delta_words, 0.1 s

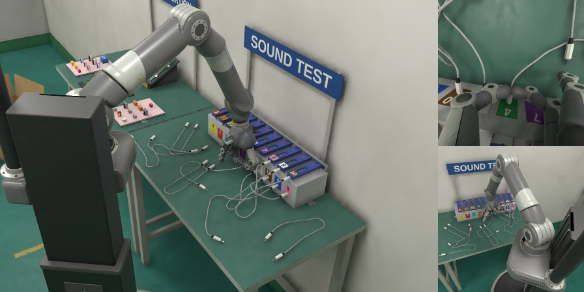R 111 1070 1428, 10 99 -3, -63 9 77, 0, tips 0 -12 158, 30 100 174, 0 11 160, -30 100 174. Base. Camera 1912, 1 57 82, 100 -1 0

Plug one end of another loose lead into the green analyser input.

R left 2 up 1 near 1 tipaway 0 open 1t500503498i500501500m500496498r500500500 B500500500
